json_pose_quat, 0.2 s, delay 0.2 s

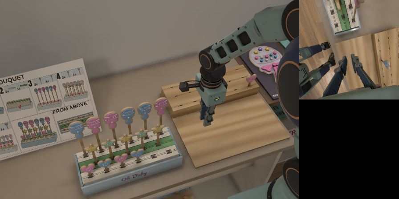R 403 80 174, 0 0 -100, 100 1 0, 18. Base. Camera -210 452 1095, 62 -18 -76, -32 -95 -3
{"arm": {"position": [0.403, 0.080, 0.174], "rotation": [0.002, 0.705, 0.709, 0.000], "gripper": 0.018}, "base": [0.000, 0.000, 0.000]}

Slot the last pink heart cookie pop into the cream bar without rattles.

{"arm": {"position": [0.456, -0.007, 0.171], "rotation": [0.005, 0.705, 0.709, -0.001]}}
